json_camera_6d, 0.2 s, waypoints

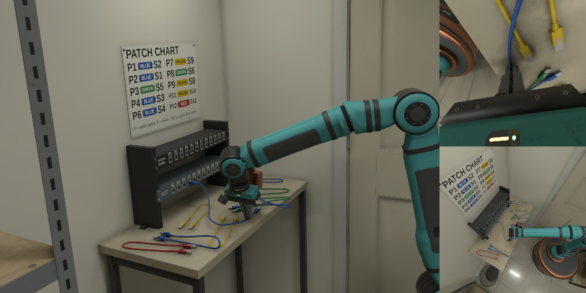R 98 233 1525, 25 82 51, -84 -8 53, 4. Camera 599, -6 -97 -23
{"arm": {"position": [0.098, 0.233, 1.525], "rotation": [-0.476, 0.562, -0.677, -0.844, -0.076, 0.531], "gripper": 0.004}}

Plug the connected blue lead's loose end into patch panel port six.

{"arm": {"position": [0.098, 0.235, 1.526], "rotation": [-0.476, 0.561, -0.677, -0.844, -0.075, 0.532], "gripper": 0.000}}
